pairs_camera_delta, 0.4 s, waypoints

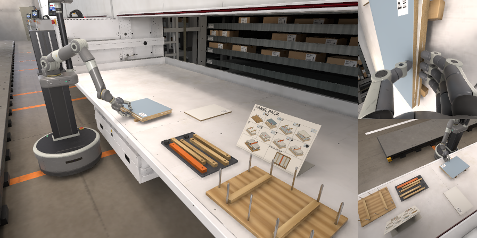R -433 -66 2034, 56 46 69, -54 84 -12, 18, tips 0 -25 176, 30 16 177, 0 16 177, -30 16 177. Base. Camera 1342, -1 -92 -39

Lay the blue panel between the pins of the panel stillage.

position x=-30 y=+28 z=-12 rotation rx=-0.4 ry=-0.2 rz=+0.3 grip=+11 thumb thumb_x=+0 thumb_y=+6 thumb_z=-1 index index_x=+0 index_y=+5 index_z=+1 middle middle_x=+0 middle_y=+5 middle_z=+1 ring ring_x=+0 ring_y=+6 ring_z=+1 | base forward=+0 left=+0 turn_left=+0.1
